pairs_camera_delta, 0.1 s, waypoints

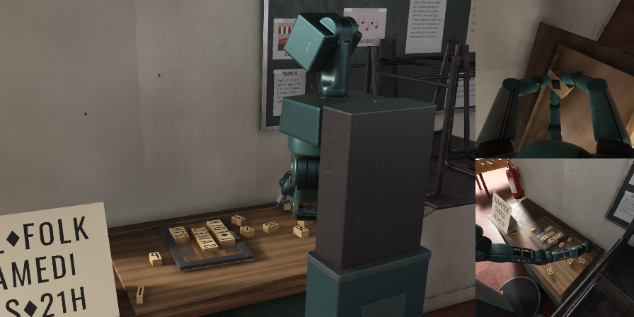R 185 164 1985, -15 59 79, 19 81 -56, 26, tips 0 -19 151, 20 11 152, -20 11 153. Base. Camera 765, 1 -96 -28

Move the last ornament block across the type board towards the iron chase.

position x=-6 y=-20 z=-24 rotation rx=-0.2 ry=+0.1 rz=+0.1 grip=-14 thumb thumb_x=+0 thumb_y=+0 thumb_z=+0 index index_x=-4 index_y=-3 index_z=-2 middle middle_x=+4 middle_y=-3 middle_z=-2 | base forward=+0 left=+0 turn_left=+0.0
